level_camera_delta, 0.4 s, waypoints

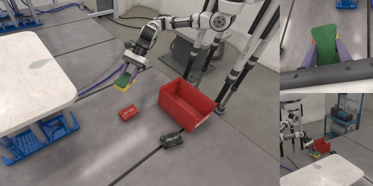R -34 513 580, -41 71 -58, -82 -1 57, 44. Camera 688, 4 72 69, 100 -6 0

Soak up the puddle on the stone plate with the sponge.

R432423467500519503498
